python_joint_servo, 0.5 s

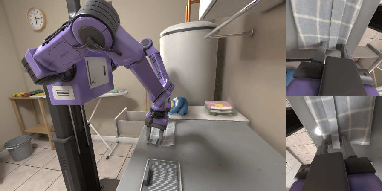R joints 113 19 39 103 -45 -57 -10, 423 -105 874, -17 1 -99, 98 -10 -17, 45. L joints 114 13 35 99 -36 -56 -23, 434 103 872, -19 1 -98, -98 2 19, 46. Torso joints 806. Base. Camera 508 -629 1222, -22 94 -25, 98 21 -6
right.servo_j([1.966, 0.327, 0.682, 1.798, -0.785, -0.999, -0.176])
right.gripper.move(0.045)
left.servo_j([1.996, 0.226, 0.614, 1.726, -0.636, -0.980, -0.408])
left.gripper.move(0.046)
torso.move(0.806)
base.move(0.000, 0.000, 0.000)

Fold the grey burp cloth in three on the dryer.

right.servo_j([1.973, 0.329, 0.675, 1.820, -0.797, -0.984, -0.166])
right.gripper.move(0.022)
left.servo_j([2.001, 0.224, 0.608, 1.745, -0.647, -0.962, -0.400])
left.gripper.move(0.027)
